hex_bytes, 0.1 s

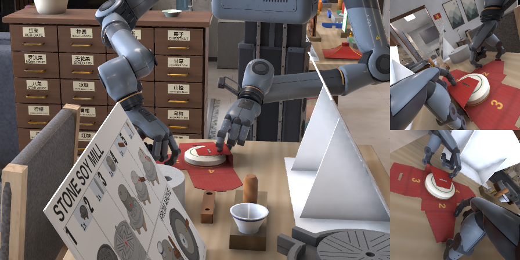R -93 545 1420, -8 100 1, 88 8 -47, 36, tips 17 9 114, 27 80 114, 6 44 75, -13 40 67. L 81 531 1478, -26 94 -21, 19 27 94, 37, tips 17 -10 113, 27 -83 115, 6 -44 75, -13 -40 67. Base. Camera 555, 0 31 95, 100 -1 0

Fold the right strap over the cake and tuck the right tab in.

7FE8007E08098048039DE8008008007FF80C80C800800800800800800800800800800800800A06800800800800800800800800800800800800800800800
